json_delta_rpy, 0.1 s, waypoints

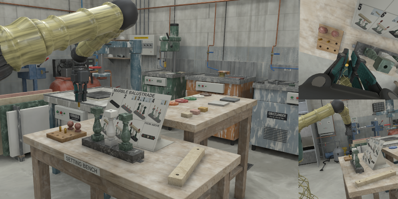R 733 144 998, -1 0 -100, -10 -100 0, 11. Base. Camera -279 -959 1271, 82 54 -19, 55 -83 1

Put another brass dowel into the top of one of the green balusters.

{"arm": {"position": {"x": -1.2, "y": -78.3, "z": 49.6}, "rotation": {"roll": -0.2, "pitch": 0.1, "yaw": 0.0}, "grip": 0.00}, "base": {"forward": 0.0, "left": 0.0, "turn_left": 0.1}}
